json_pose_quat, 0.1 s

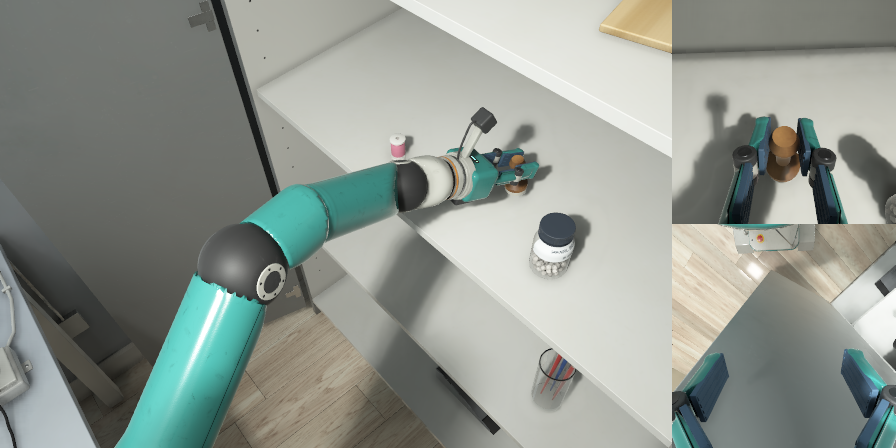R 368 53 292, 0 0 -100, 0 100 0, 96. L 491 810 77, 75 55 -37, 60 -80 0, 24. Camera 383 120 783, -18 61 -77, 98 13 -13
{"right": {"position": [0.368, 0.053, 0.292], "rotation": [0.001, -0.001, -1.000, 0.000], "gripper": 0.096}, "left": {"position": [0.491, 0.810, 0.077], "rotation": [0.176, -0.787, -0.259, -0.532], "gripper": 0.024}}

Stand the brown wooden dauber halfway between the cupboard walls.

{"right": {"position": [0.367, 0.053, 0.292], "rotation": [0.000, -0.001, -1.000, 0.000]}, "left": {"position": [0.449, 0.815, 0.076], "rotation": [0.183, -0.783, -0.269, -0.530], "gripper": 0.000}}
